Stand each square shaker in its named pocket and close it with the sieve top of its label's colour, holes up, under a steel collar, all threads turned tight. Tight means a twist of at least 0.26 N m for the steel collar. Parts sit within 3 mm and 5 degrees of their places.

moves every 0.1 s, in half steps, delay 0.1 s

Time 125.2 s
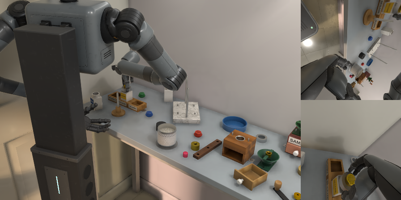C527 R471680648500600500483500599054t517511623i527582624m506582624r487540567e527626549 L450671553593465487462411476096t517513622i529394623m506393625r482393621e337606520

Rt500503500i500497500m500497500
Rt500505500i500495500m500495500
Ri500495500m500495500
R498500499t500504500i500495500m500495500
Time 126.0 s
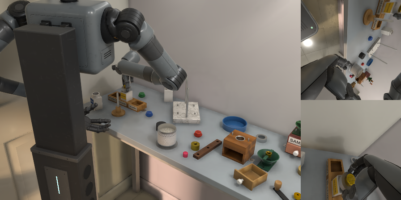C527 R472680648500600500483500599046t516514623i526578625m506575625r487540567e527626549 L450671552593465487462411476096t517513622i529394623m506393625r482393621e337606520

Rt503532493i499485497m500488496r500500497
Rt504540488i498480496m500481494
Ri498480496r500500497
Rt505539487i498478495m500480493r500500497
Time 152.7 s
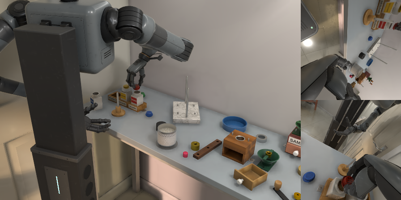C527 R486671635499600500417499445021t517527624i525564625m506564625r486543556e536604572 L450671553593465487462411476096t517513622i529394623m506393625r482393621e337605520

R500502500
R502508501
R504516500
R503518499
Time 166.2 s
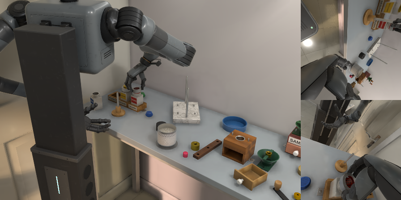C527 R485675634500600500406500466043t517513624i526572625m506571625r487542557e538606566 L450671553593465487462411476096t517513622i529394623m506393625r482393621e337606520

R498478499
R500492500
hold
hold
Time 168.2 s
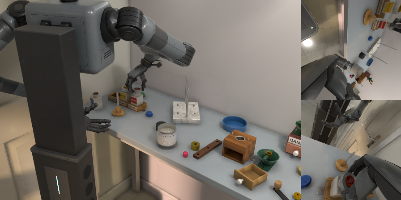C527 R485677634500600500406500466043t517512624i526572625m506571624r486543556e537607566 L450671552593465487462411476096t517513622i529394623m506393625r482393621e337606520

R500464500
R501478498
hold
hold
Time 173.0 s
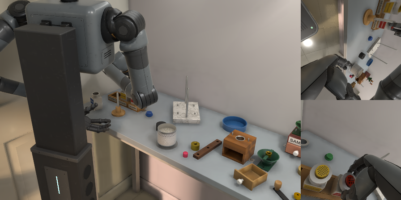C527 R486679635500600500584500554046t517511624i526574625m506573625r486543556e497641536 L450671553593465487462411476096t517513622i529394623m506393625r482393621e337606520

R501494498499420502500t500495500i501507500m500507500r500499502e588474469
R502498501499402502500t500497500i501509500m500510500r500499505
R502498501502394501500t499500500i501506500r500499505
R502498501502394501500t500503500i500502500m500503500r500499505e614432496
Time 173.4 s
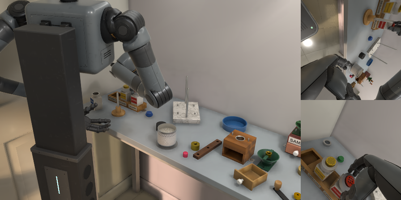C527 R486678635500600499543500590056t517508624i527581625m506580625r487542558e514636531 L450671552593465487462411476096t517513622i529394623m506393625r482393621e337606520

R499498502501394503500t500504500r500499505
R499500502499394502500m500499500r500499505
R501500503499396502500
R503500502501400503500
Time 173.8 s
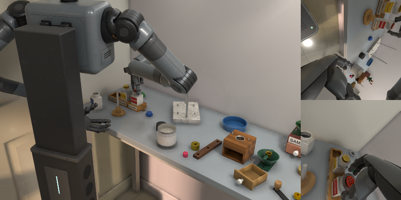C527 R485678635501600500466501594055t517511624i527583625m506583625r487541565e537619534 L450671552593465487462411476096t517513622i529394623m506393625r482393621e337606520

R503500502501406503500e544414582
R503500502499408502500
R501498503497404501500
R498496503499398502500
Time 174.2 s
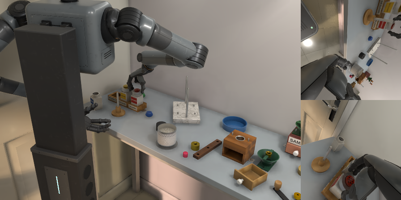C527 R486679635501600500413501549055t517511624i527583625m506583625r487541566e547602550 L450671553593465487462411476096t517513622i529394623m506393625r482393621e337606520

R497498501499394502500
R497498501499392502500
R497500501497392501500
R498500499497392501500
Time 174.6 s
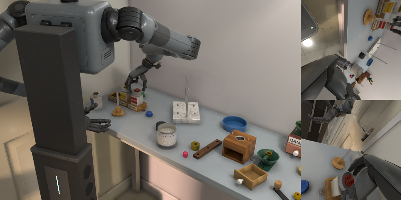C527 R486678635500600501403501475055t517511624i527583625m506583625r487541566e541600567 L450671553593465487462411476096t517513622i529394623m506393625r482393621e337606520

R498500499498392499500
R498500499500392500500
R498500499500392500500e446484559
R500500500499392497500
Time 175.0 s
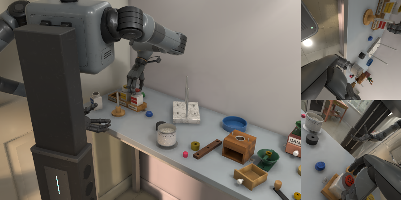C527 R486678635499600501450500413055t517511624i527583625m506583625r487541566e529600583 L450671553593465487462411476096t517513622i529394623m506393625r482393621e337606520

R500500500499392497500
R498502499501392498500e472478532
R500502500501408498500e483464529
R500500500501430498500
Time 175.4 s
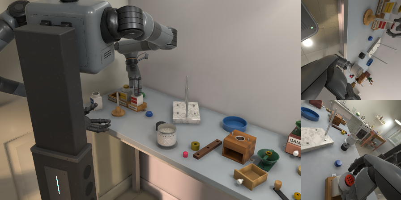C527 R486679635499600500528501404055t517511624i527583625m506583625r487541566e521596591 L450671553593465487462411476096t517513622i529394623m506393625r482393621e337606520

R500500500500456500500
hold
hold
hold
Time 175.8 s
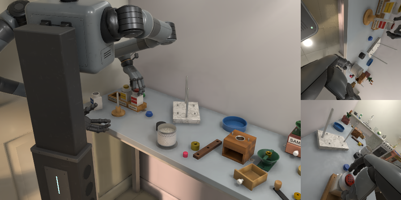C527 R486679635500600500560500420055t517511624i527583625m506583625r487541566e520592593 L450671552593465487462411476096t517513622i529394623m506393625r482393621e337606520

Rt500504500i500496500m500495500
R500500500500504500500
R500500500500508500500t500504500i500496500m500495500
R500500500500514500500t500504500i500495500m500495500
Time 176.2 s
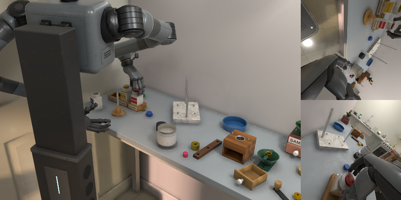C527 R486679635500600500559500419049t517514624i527580625m506579625r487541566e520592593 L450671553593465487462411476096t517513622i529394623m506393625r482393621e337606520

R500500500498532499500t500504500i499494500m500495500
R500500500498554499500t500499500i500497500m500495500
R500500500500576500500t500503499i500498499m500499499e511510490
R500502500500594500500t501508499i500496499m500498499r500500498
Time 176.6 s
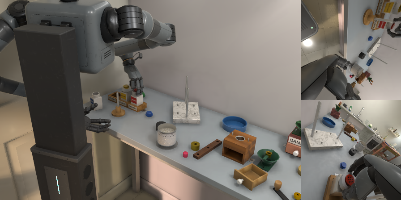C527 R486679635500600500538500407045t516514624i526576625m506575625r487541566e520594593 L450671552593465487462411476096t517513622i529394623m506393625r482393621e337606520

R500500500500602500500t501510499r500500497
R502500501500604500500i500495499m500496499e541506466
R500500500500604500500r500500497
R500500500500604500500t502509499r500500497
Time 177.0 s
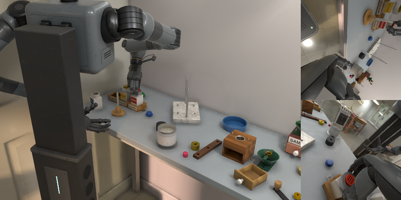C527 R486679635500600500466500406044t516515623i526576625m506575625r487541564e526596587 L450671553593465487462411476096t517513622i529394623m506393625r482393621e337606520

R500500500500602500500
R500500500500604500500r500500497e558500430
R500498500500604500500
R501498498500602500500
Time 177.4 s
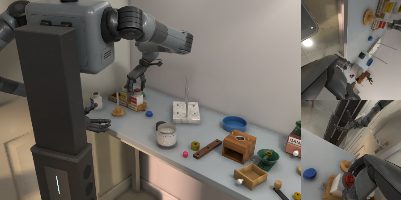C527 R486679635501600500410501456044t516515623i526576625m506575624r487541561e538597574 L450671553593465487462411476096t517513622i529394623m506393625r482393621e337606520

R501498498500602500500t502508499r500501498
R501500498500600500500
R498500499502594501500e524506428
R497498498503588499500r500501498e508534423
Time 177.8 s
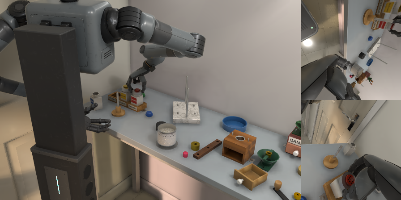C527 R487679635501600499405501530044t517515623i526576625m506575624r487541558e547596559 L450671553593465487462411476096t517513622i529394623m506393625r482393621e337606520

R497496498503586499500
R497496498503588499500
R497496498501590498500
R496496500501596498500
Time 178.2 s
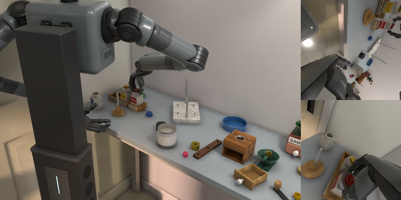C527 R486679635500600499443501582044t517515623i526576625m506575624r486542556e546607542 L450671553593465487462411476096t517513622i529394623m506393625r482393621e337606520

R497496501502604497500
R497496501502604497500
R497494501502604497500
R498494499500606496500
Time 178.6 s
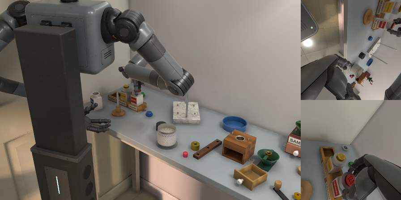C527 R486679635499600499513501599044t517515623i526576625m506575624r486542556e529627532 L450671552593465487462411476096t517513622i529394623m506393625r482393621e337606520

R498494499500598496500
R496496500499576497500
R496496500499550497500e449516528
R497496501499524497500
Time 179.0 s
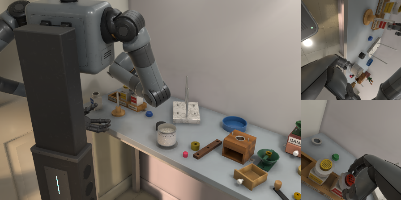C527 R486679635499600500569501572044t517515623i526576625m506575624r486542556e508638535 L450671553593465487462411476096t517513622i529394623m506393625r482393621e337606520

R498496499501508498500
hold
hold
R499496502500496500500t500507500i500496500m500497500
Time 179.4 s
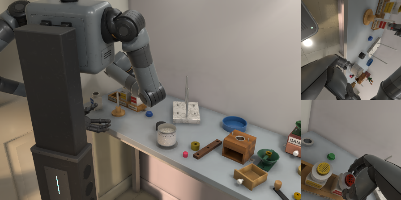C527 R486679634500600500581500559044t517515623i526576625m506575624r486542556e505639537 L450671553593465487462411476096t517513622i529394623m506393625r482393621e337606520

R499496502500494500500t500503500i500499500m500499500
R502498501500494500500t500499500i500501500m500501500
R502500501500490500500t500499500i500501500
R500498500500470500500t500498500i500502500m500502500
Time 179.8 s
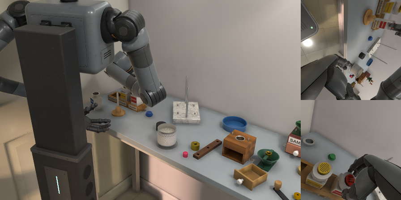C527 R486679635500600500578500562045t517515624i526577625m506575625r486542556e506639537 L450671553593465487462411476096t517513622i529394623m506393625r482393621e337606520

R500498500500444500500t500498500i500503500m500503500
R503500499500418500500t500496500i500504500m500504500e586462472
R503500499500400500500t500498500
R500498500501394503500m500503500r500499504
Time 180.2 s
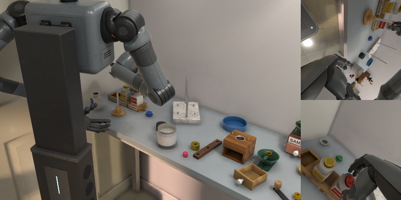C527 R486678635501600500549500587051t517512624i527580625m506579625r486542556e517634533 L450671553593464487462411476096t517513622i529394623m506393625r482393621e337606520

R500498500501392503500r500499505e608414511
R497498501501390503500r500500507
R499500502499392502500t500501500r500499506
R501500503499400502500r500499505
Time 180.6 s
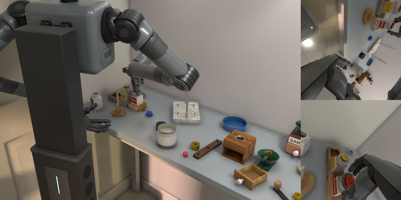C527 R486678635501600500472500596054t517511624i527581625m506581625r487541561e539617535 L450671552593465487462411476096t517513622i529394623m506393625r482393621e337606520

R503500502501410503500r500499503
R504500500499414502500
R503500499499414502500r500500501e500456574
R497498501499412502500
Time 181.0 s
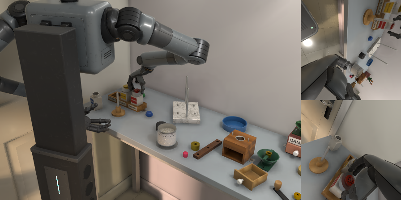C527 R487679635501600500417501556054t517511624i527581625m506582625r487540566e549597552 L450671553593465487462411476096t517513622i529394623m506393625r482393621e337606520

R496500500499404502500
R497500501499396502500
R497502501499392502500
R497502501497390501500
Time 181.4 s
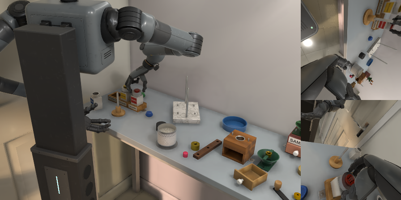C527 R486679635501600501401501489054t517512624i527581625m506582625r487540567e543597566 L450671552593465487462411476096t517513622i529394623m506393625r482393621e337606520

R497502498497392501500e437498583
R497502498498396499500
R500500500498414499500
R501500498498440499500
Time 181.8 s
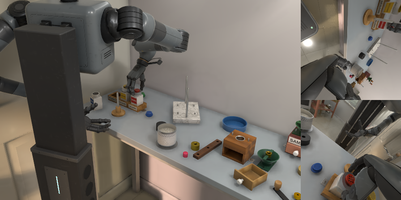C527 R486679635499600501438500421054t517512624i527581625m506582625r487540567e531597582 L450671553593465487462411476096t517513622i529394623m506393625r482393621e337606520

R501500498501468498500
hold
hold
hold
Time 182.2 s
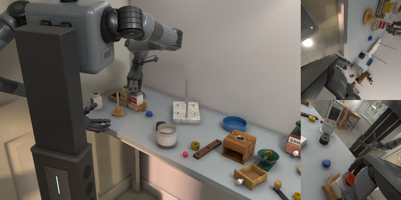C527 R486679635500600501463500407054t517512624i527581625m506582625r487540567e527597586 L450671553593465487462411476096t517513622i529394623m506393625r482393621e337606520

R500500500498504499500t500503500i500497500m500497500
R498500499498506499500t500505500i500495500m500495500
R498500499500506500500t500505500m500495500
R500500500500512500500t499500500i500495500m500495500
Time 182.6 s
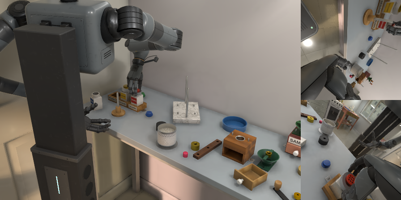C527 R486679635500600500461500408049t517514624i526579625m506579625r487540567e527597586 L450671553593465487462411476096t517513622i529394623m506393625r482393621e337606520

R500500500500532500500t500499500i500499500m500495500
R500500500500556500500m500495500e531500472
R502500501500582500500t501502500i500499500m500499500
R502500501500600500500t501507499i500497499m500499499r500500499
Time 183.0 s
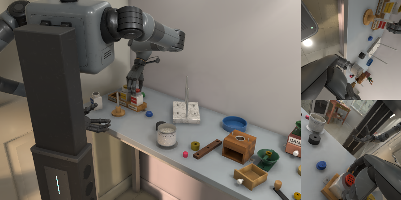C527 R486680635500600500440500420046t516513624i526577625m506574625r487540567e530598583 L450671553593465487462411476096t517513622i529394623m506393625r482393621e337606520

R503500499500608500500t501510499i500495499m500498499r500500497e560500422
R503500499500610500500
R503500499500610500500m500496499r500500497
R503500499500608500500i500495500r500500497
